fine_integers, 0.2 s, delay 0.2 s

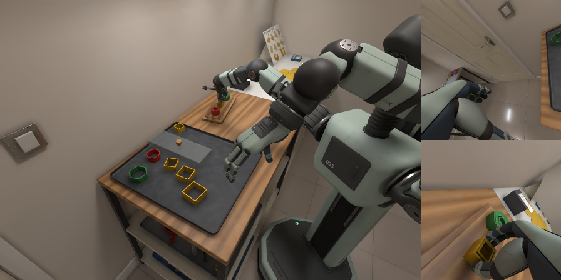R 238 -765 905, 2 -1 -100, -63 -77 0, 33, tips 14 15 105, 20 61 105, 5 61 105, -8 36 47. L 519 40 1224, 0 0 -100, -100 0 0, 81, tips 13 10 103, 18 -89 104, 3 -89 105, -11 -90 102. Base. Camera 706 310 1547, -27 -73 -63, -94 35 0
23815,-76476,90538,29515,-10567,315,3322,1352,1496,10461,2007,6089,10539,484,6066,10545,-822,3584,4664,51934,4030,122387,22216,-22213,-42,8060,1262,1029,10332,1774,-8900,10427,334,-8949,10526,-1056,-9013,10209,0,0,0

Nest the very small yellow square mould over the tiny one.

23879,-76560,91300,29529,-10570,318,4165,1339,965,10458,2005,6672,10541,485,6676,10544,-820,3587,4656,51954,3993,122382,22217,-22215,-40,8060,1262,1029,10332,1774,-8900,10427,335,-8949,10526,-1055,-9013,10209,0,0,4
